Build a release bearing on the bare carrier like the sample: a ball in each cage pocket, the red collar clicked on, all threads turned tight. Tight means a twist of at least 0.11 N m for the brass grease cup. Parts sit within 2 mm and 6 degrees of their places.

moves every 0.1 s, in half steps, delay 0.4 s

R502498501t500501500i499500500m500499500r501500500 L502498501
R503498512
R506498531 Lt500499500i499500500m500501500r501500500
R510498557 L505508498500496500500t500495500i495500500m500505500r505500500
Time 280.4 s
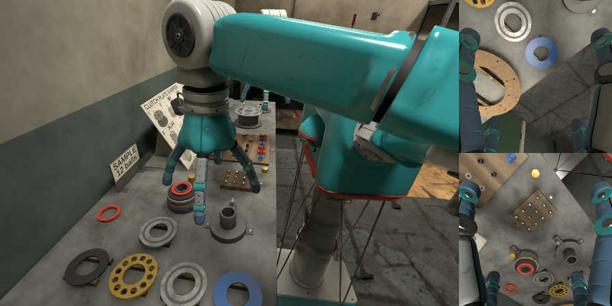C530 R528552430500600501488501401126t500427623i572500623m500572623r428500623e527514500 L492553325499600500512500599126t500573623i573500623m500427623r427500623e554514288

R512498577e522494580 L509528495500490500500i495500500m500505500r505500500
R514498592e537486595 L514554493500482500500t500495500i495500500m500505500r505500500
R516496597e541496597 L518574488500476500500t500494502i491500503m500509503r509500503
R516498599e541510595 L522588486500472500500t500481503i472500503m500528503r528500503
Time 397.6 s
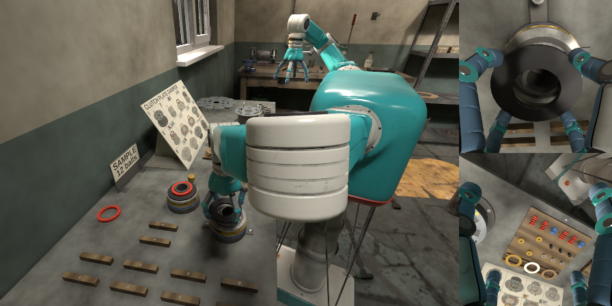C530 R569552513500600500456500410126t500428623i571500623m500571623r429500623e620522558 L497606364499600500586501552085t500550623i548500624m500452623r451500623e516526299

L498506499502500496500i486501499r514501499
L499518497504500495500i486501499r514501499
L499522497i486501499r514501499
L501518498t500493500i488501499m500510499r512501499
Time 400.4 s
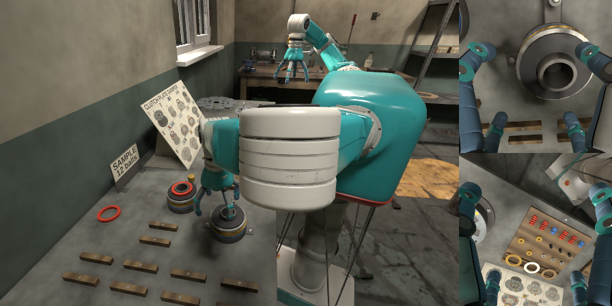C530 R569552513500600500456500410126t500428623i571500623m500571623r429500623e620522558 L492604365500600500586499552101t500557623i557500624m500443623r444500624e514525300

L499498502 B500498455
B500497466
hold
R498498499 L502498496
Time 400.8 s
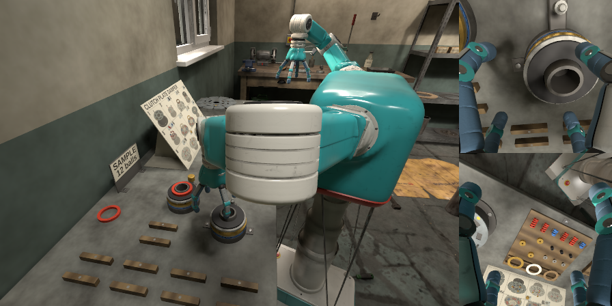C530 R573552514500600500452500412126t500428623i571500623m500571623r429500623e626522557 L490604370500600500588499548101t500557623i557500624m500443623r444500624e509525304

hold
hold
hold
hold
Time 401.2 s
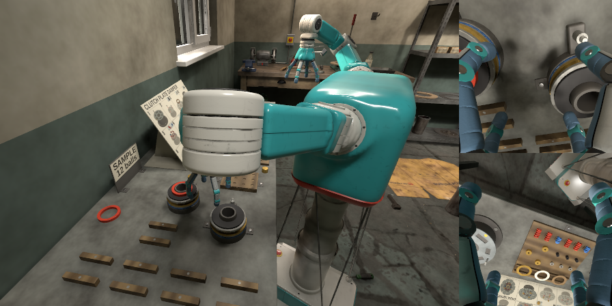C530 R582552516500600500444500417126t500428623i571500623m500571623r429500623e639522553 L485604380500600500592499539101t500557623i557500624m500443623r444500624e498525312

hold
hold
hold
L496498498t500499500m500501500 B500500500
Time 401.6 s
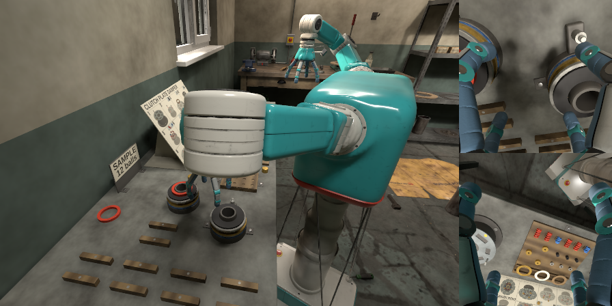C530 R582552515500600500444500417126t500428623i571500623m500571623r429500623e639522553 L485604379500600500592500539101t500557623i557500624m500443623r444500624e499525312

L477498498t500494500i492500500m500505500r508500500
L455498498500502500500i490500500r509500500
L425498497m500505500r504500500
L403500497500504500500i497500500m500505500r504500500
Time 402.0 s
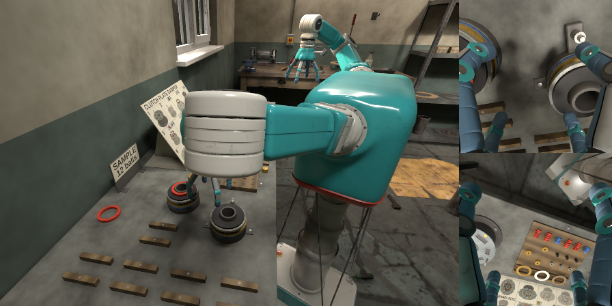C530 R582552515500600500444500417126t500428623i571500623m500571623r429500623e639522553 L486604379500600500592499539101t500557623i557500624m500443623r444500624e499525312

L394498493t500499500i499500500m500505500
L391498494499504502500t500498500
L391498494499504502500t500496500
L391500495500504500500t500498500i497500500m500503500r503500500e465506546
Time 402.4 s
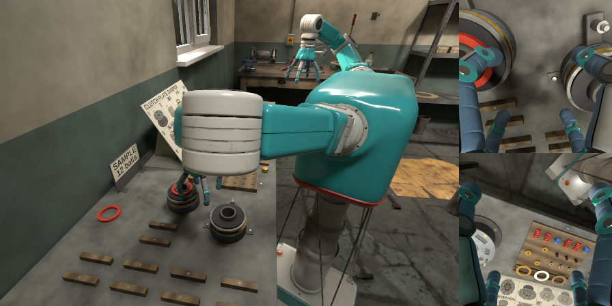C530 R582552515500600500444500417126t500428623i571500623m500571623r429500623e639522553 L476604379501600500592499539091t500552623i549500624m500448623r450500624e497526314

L391502494500504500500t500495500i491500499m500509499r509500499
L391506494499504502500t500499500i499500500m500502500r502500500
L394518493i502500500m500498500r497500500
L394528493499502502500r495500500
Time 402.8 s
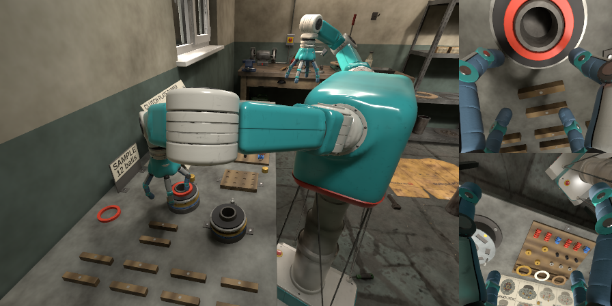C530 R582552515500600500444500417126t500428623i571500623m500571623r429500623e639522553 L452604379500600500593499536084t500550623i548500624m500452623r452500624e490527321

L402530494499504502500
L410528495
L430530495501502503500
L452532494
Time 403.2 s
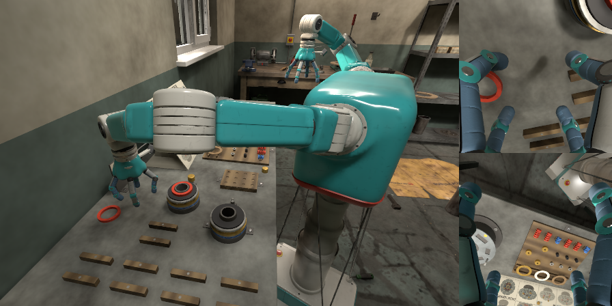C530 R582552515500600500444500417126t500428623i571500623m500571623r429500623e639522553 L429606378501600500594499533078t500547623i545500624m500456623r456500623e482532333

L474522495
L493506497499500502500
hold
hold
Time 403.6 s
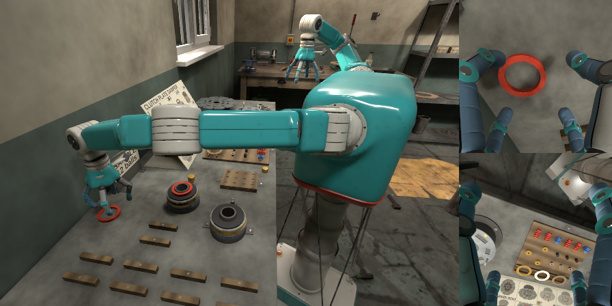C530 R582552515500600500444500417126t500428623i571500623m500571623r429500623e639522553 L410614378501600500595499531081t500547623i547500624m500453623r453500623e475544350

hold
hold
L498514499
L496530498
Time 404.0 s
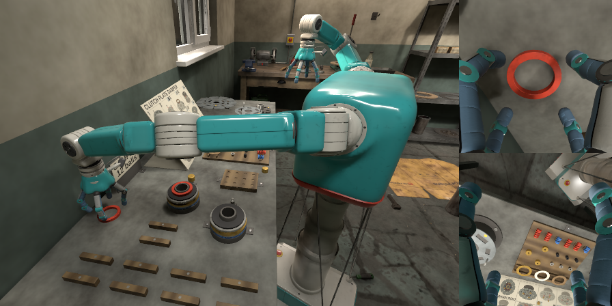C530 R582552515500600500444500417126t500428623i571500623m500571623r429500623e639522553 L407617377500600500595499531081t500547623i547500624m500453623r453500623e474548355

L497532501
L500520500
L502508501
L501500498499500502500
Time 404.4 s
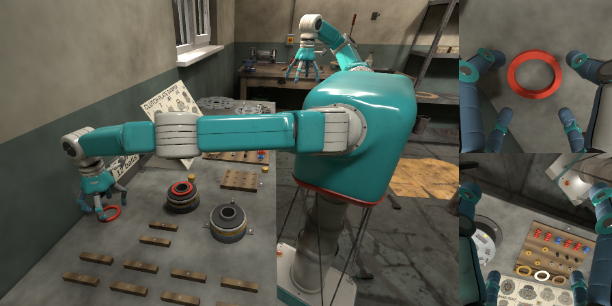C530 R582552515500600500444500417126t500428623i571500623m500571623r429500623e639522553 L406618377500600500595500531081t500547623i547500624m500453623r453500623e474549356

L501498498
Lt500496500i496500500m500504500r504500500
Lt500488500i488500500m500512500r512500500
Lt500488500m500512500r512500500
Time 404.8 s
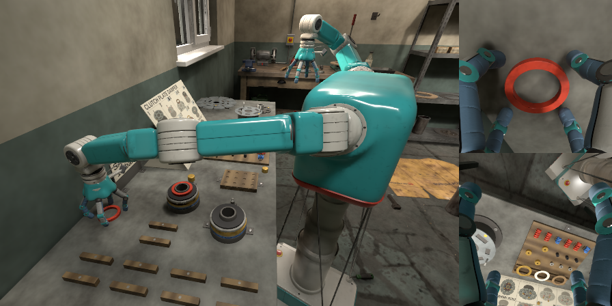C530 R582552515500600500444500417126t500428623i571500623m500571623r429500623e639522553 L406623378500600500595500531081t500547623i547500623m500453623r453500623e474553358

Lt500495500i496500500m500504500r504500500
Lt500496499i493500499m500507499r507500499
Lt500491498i488500497m500514497r513500497
L503496499t500488497i483500495m500518495r518500495
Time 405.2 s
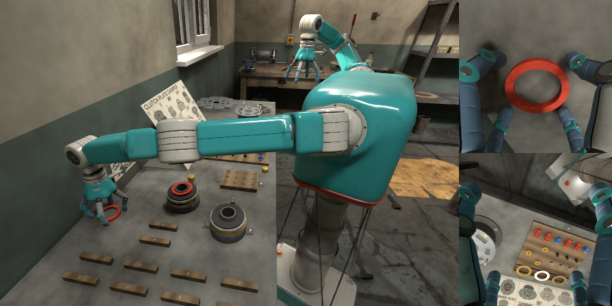C530 R582552515500600500444500417126t500428623i571500623m500571623r429500623e639522553 L406623378499600500595501531073t500543623i544500623m500457623r456500623e474552357

L506480501i485500496
L513462501500502500500r516500496
L535452505500504500500
L556450507500506500500
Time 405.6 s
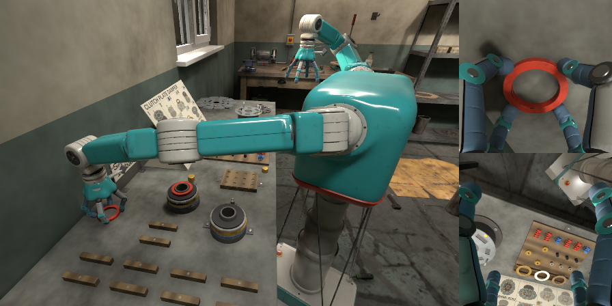C530 R582552515500600500444500417126t500428623i571500623m500571623r429500623e639522553 L406623378500600500595500531060t500537623i537500623m500463623r463500623e474552357

L577450510500506500500e525430428
L590452514501508498500e532434431
L602456517501510498500
L606460516501510498500
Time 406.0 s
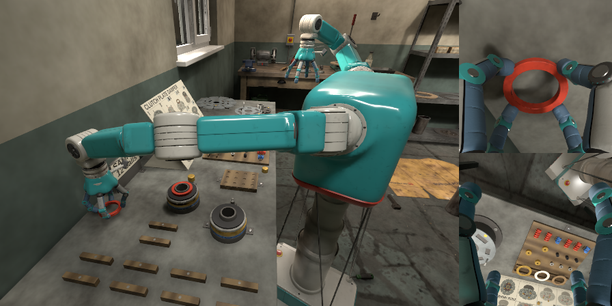C530 R582552515500600500444500417126t500428623i571500623m500571623r429500623e639522553 L408619378500600500595500530059t500536623i536500623m500464623r464500623e475546351

L608472517501508498500
L610486518501508498500
L610494518500510500500
L611496516500510500500
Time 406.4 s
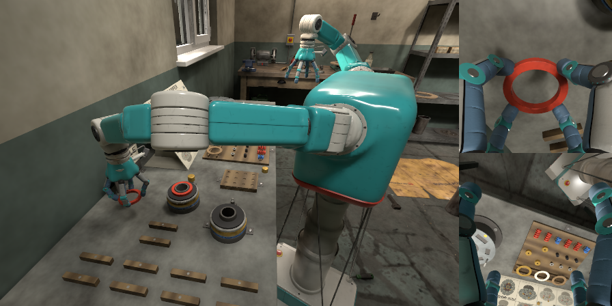C530 R582552515501600500444500417126t500428623i571500623m500571623r429500623e639522553 L428607380499600500597501524059t500536623i536500623m500464623r464500623e481532335

L611498516501510498500
L610498518501510498500
L606498518501508498500
L598498515501508498500e507492494
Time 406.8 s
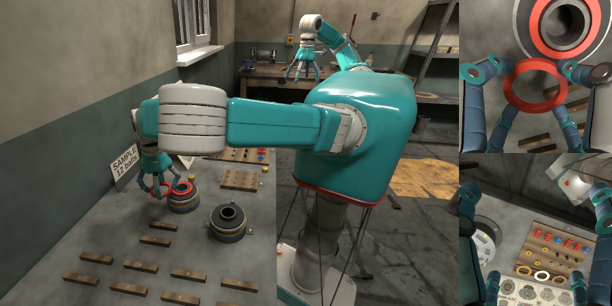C530 R582552515501600500444500417126t500428623i571500623m500571623r429500623e639522553 L451604383499600500598501518059t500536623i536500623m500464623r464500623e488527325

L578500511e502492505
L556502507500504500500
L533502504
hold
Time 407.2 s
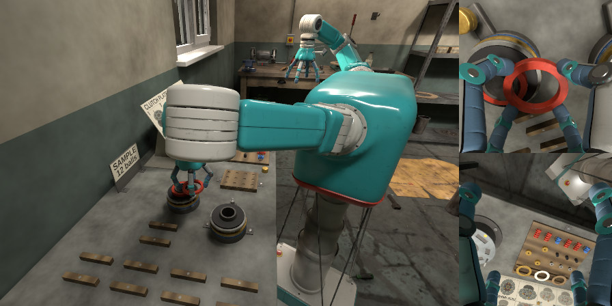C530 R582552515500600500444500417126t500428623i571500623m500571623r429500623e639522553 L472604386499600500599501511059t500536623i536500623m500464623r464500623e491526320

hold
hold
L500498500 B500500502
B500500513
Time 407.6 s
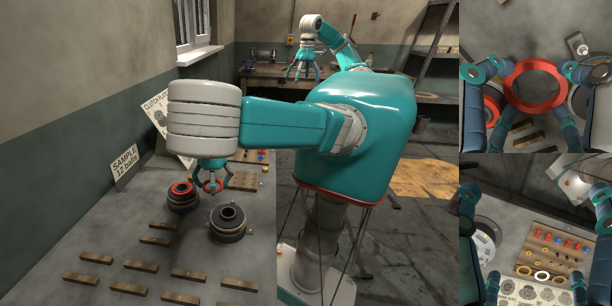C530 R582552515500600500444500417126t500428623i571500623m500571623r429500623e639522553 L487605388499600500600501508059t500536623i536500623m500464623r464500623e492525320

B500500531
R501498498 L502498496 B500501548
B500502557
B500503560
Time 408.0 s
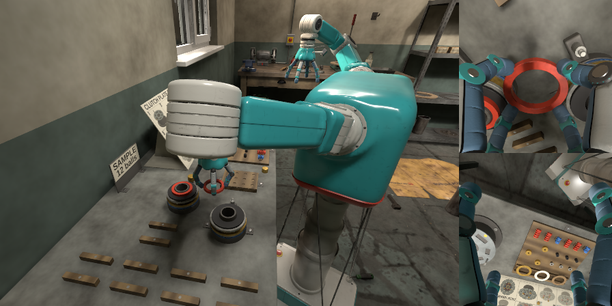C530 R582552515500600500444500417126t500428623i571500623m500571623r429500623e639522553 L487605388499600500600501508059t500536623i536500623m500464623r464500623e492525320

R498498499 L500498500 B501504554
B501506541
R500498500 B500508523
hold
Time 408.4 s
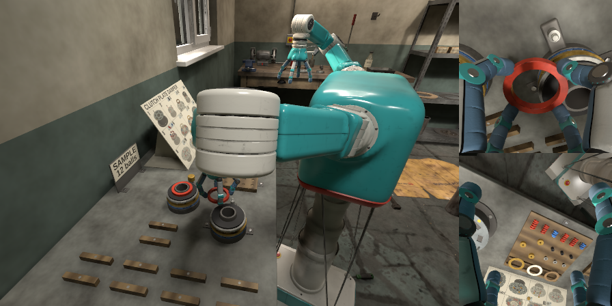C530 R573552514500600500453500412126t500428623i571500623m500571623r429500623e623522558 L491605378499600500599501517059t500536623i536500623m500464623r464500623e504525309

R506496501 L504496502
hold
Li486501497m499516496r516501496
Li486501497m499516496r516501496
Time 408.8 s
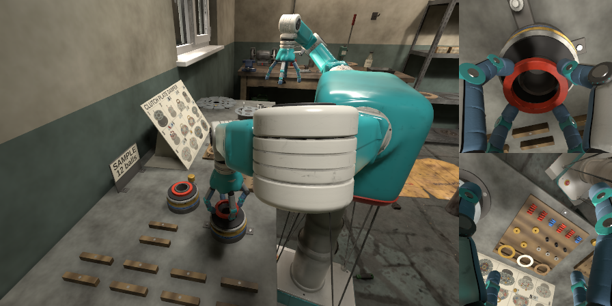C530 R559552510501600500466500406126t500428623i571500623m500571623r429500623e606522560 L498605364499600500595501531059t500536623i536500623m500464623r464500623e518525299

Li486501497m499516496r516501496
Li486501497m499516496r516501496
Li486501497m499516496r516501496
L500498500i486501497m499516496r516501496
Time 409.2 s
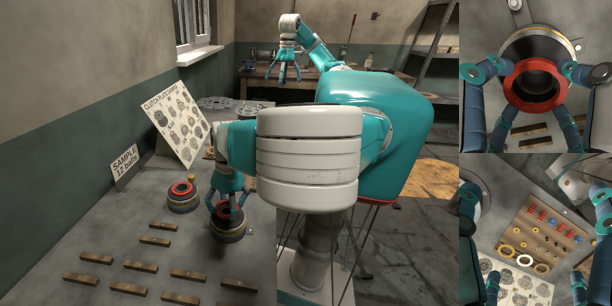C530 R559552510500600500466500406126t500428623i571500623m500571623r429500623e605522561 L498605364499600500595501531059t500536623i536500623m500464623r464500623e518525299

Li486501497m499516496r516501496 B500500500
L504504500i486501497m498516496r516501496
L505514502t500489497i486501497m498516496r516501496
L506516501i486501497m498516496r516501496
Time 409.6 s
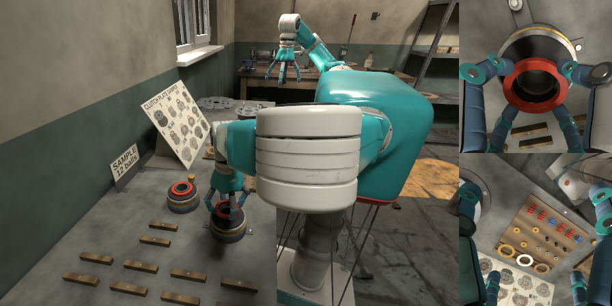C530 R559552510500600500466500406126t500428623i571500623m500571623r429500623e605522561 L498605364499600500595501531059t500536623i536500623m500464623r464500623e518525299

L504514500i486501497m498516496r515501496
L500510500t500495499i493501499m499508499r507501499
Lt500501500i501500500m500500501r500500501
Lt500502500i502500500m500499500r498500500
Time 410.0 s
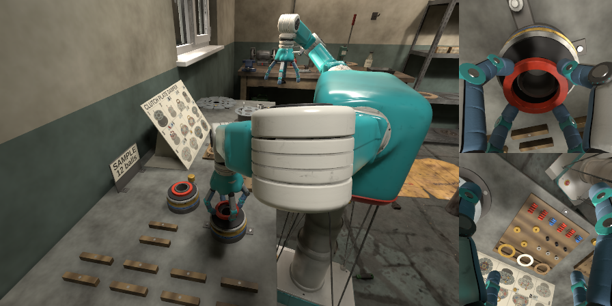C530 R559552510500600500466500406126t500428623i571500623m500571623r429500623e605522561 L498607365499600500595501531059t500536623i536500623m500464623r464500623e517525300

Lt500503500i503500500m500498500r498500500
Lt500503500i503500500m500497499r497500499
Lt500503500i503500500m500497500r497500500
Li503500500m500497500
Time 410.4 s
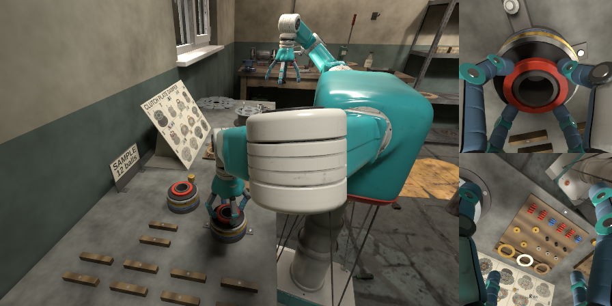C530 R559552510500600500466500406126t500428623i571500623m500571623r429500623e605522561 L498609364500600500595501531060t500537623i536500623m500463623r463500623e516526300

Lr498500500
L503494499t500501500
L502488501m500499500
L500486500501500498500
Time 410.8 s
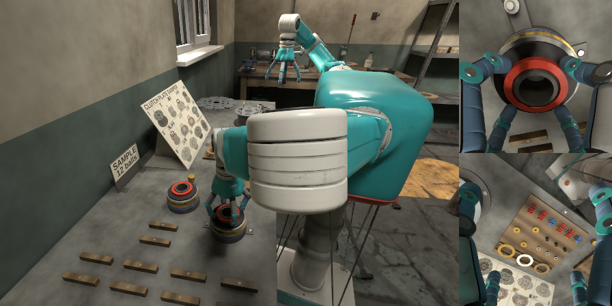C530 R559552510500600500466500406126t500428623i571500623m500571623r429500623e605522561 L498609365499600500595501531068t500541623i540500623m500460623r459500623e517526300

L500488500
hold
L503496499
Lt500495500i495500500m500505500r505500500
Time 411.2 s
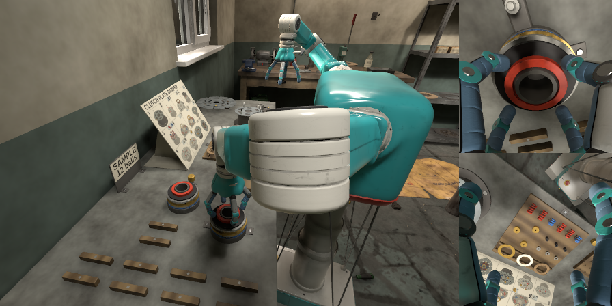C530 R559552510500600500466500406126t500428623i571500623m500571623r429500623e605522561 L499608365499600500595501531070t500542623i542500623m500458623r458500623e517526300

Lt500488500i488500500m500512500r512500500
Lt500488500i488500500m500512500r512500500
Lt500497499i495500499m500505499r505500499
Lt500493498i489500497m500511497r511500497
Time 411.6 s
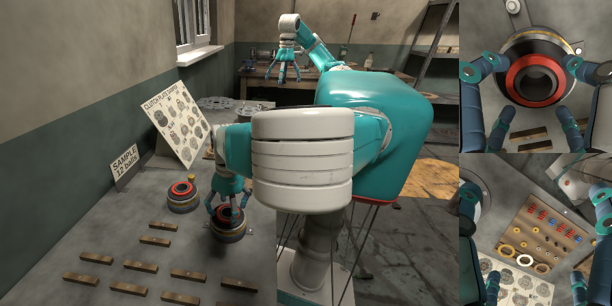C530 R559552510500600500466500406126t500428623i571500623m500571623r429500623e605522561 L499607365500600500595500531070t500542623i542500623m500458623r458500623e517526300

Lt500498500i498500500m500502500r502500500
Lt500494500i493500499m500508499r507500499
Lt500502501i502500501m500498501r498500501
L500498500t500497499i495500499m500505499r505500499
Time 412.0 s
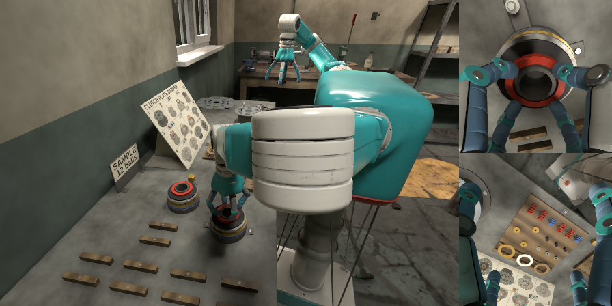C530 R559552510500600500466500406126t500428623i571500623m500571623r429500623e605522561 L499607365500600500595500531050t500532623i531500623m500469623r468500623e517526300

L500502500t500502501i503500501m500496501r497500501
L502506501m500497501
L503508499
L501508498i503500501m500497501r498500501
L501512498i503500501m500496501
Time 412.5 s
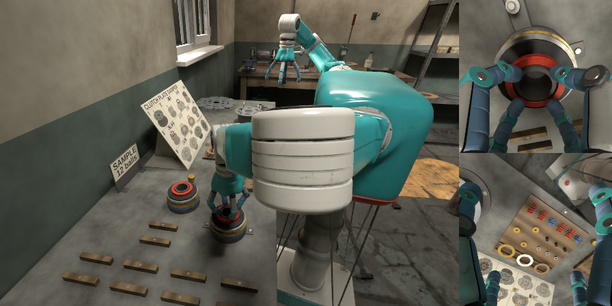C530 R559552510500600500466500406126t500428623i571500623m500571623r429500623e605522561 L499607365500600500595500531041t500528622i526500622m500474622r473500622e517526300

L501516498i504500501r498500501
L501518498t500502500r497500501
L501520498t500503501i505500502m500495502
Lm500494502r497500502
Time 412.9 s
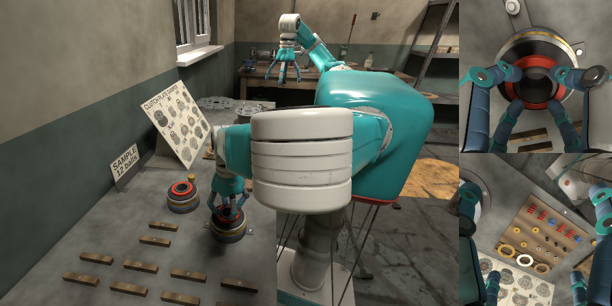C530 R559552510500600500466500406126t500428623i571500623m500571623r429500623e605522561 L499608365500600500595500531041t500528623i527500622m500473622r472500622e517526300

Li506500502
Lm500493503r496500503
Lt500504502i507500503
Lm500492503
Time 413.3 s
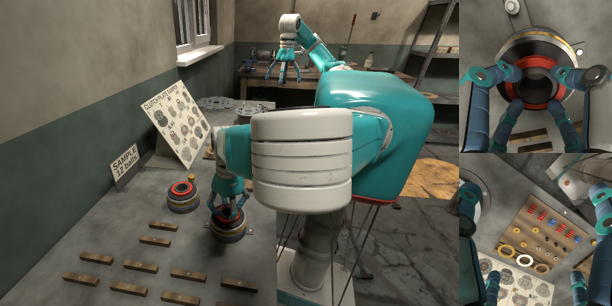C530 R559552510500600500466500406126t500428623i571500623m500571623r429500623e605522561 L499608365500600500595500531041t500528622i527500622m500473622r472500622e517526300

Li508500503
L502514501t500505502m500491503r495500503
L506492511500496500500i509500503
L515476526500484500500m500491502r494500502
L525478553500462500500t500500499i502500500m500497500r498500499
L538490573500440500500t500497499i496500499m500503499r502500499e445488561
L542504584500428500500t500497499i495500498m500505498r503500498
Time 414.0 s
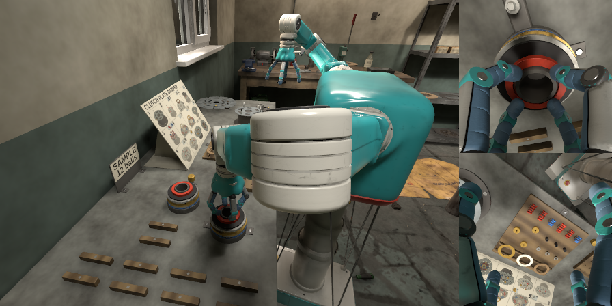C530 R559552510500600500466500406126t500428623i571500623m500571623r429500623e605522561 L499608365500600500595500531042t500528623i527500623m500473623r472500623e517526300

L543508587500424500500m500505499
L545510587500424500500m500503499
L545510587499422502500e442504608
L542510588499422502500e451504612
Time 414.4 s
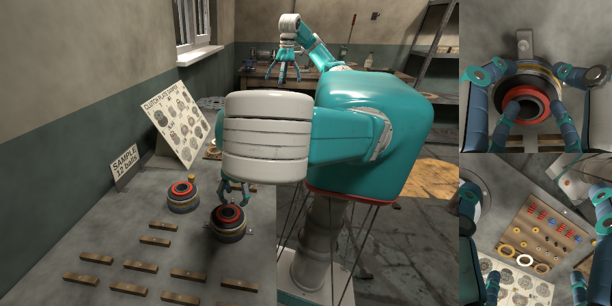C530 R559552510500600500466500406126t500428623i571500623m500571623r429500623e605522561 L504605375500600500584500555052t500531624i533500625m500466625r468500624e510524308

L542508588502422501500e464508615
L544508589502422501500e473510615
L545508587500422500500e482514615
L545510587500422500500e490518612
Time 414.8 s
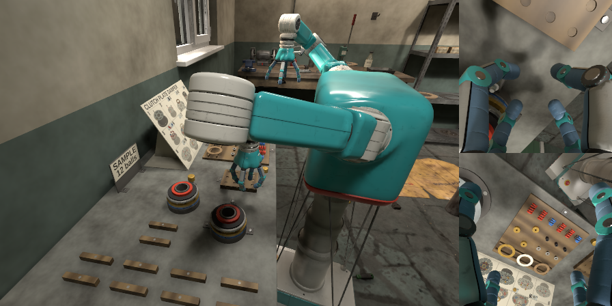C530 R559552510500600500466500406126t500428623i571500623m500571623r429500623e605522561 L515608396500600499535501594046t500529623i530500623m500470623r471500623e496525330

L543510587500424500500e502514610
L542510584500428500500
L539512576502432501500
L529518554502448501500
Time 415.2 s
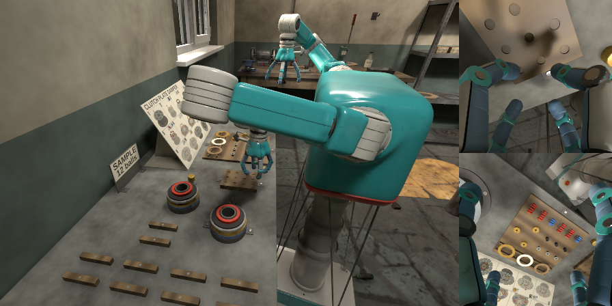C530 R559552510500600500466500406126t500428623i571500623m500571623r429500623e605522561 L525610415500600500478501598045t500529623i530500623m500471623r471500623e491527355

L517520531500466500500
L508512512500484500500
hold
hold
